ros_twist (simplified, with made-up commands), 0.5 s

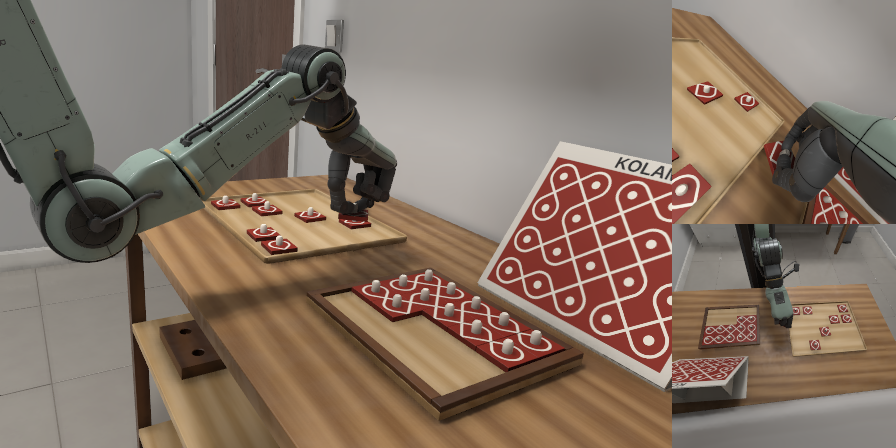R 627 -36 82, 1 0 -100, 100 -2 1, 0, tips 22 43 128, 25 69 131, 8 54 76, -13 51 67. Base. Camera 13 -619 340, 66 68 -31, 73 -68 7

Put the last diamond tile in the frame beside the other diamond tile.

twist: {linear: {x: -0.092, y: -0.187, z: -0.009}, angular: {x: 0.00, y: 0.01, z: -0.72}}
gripper: {position: 0.001}
thumb: {thumb_x: 0.000, thumb_y: 0.000, thumb_z: 0.000}
index: {index_x: 0.000, index_y: 0.000, index_z: 0.000}
middle: {middle_x: 0.000, middle_y: 0.000, middle_z: 0.000}
ring: {ring_x: 0.000, ring_y: 0.000, ring_z: 0.000}
cmd_vel: {linear: {x: 0.000, y: 0.000}, angular: {z: 0.000}}
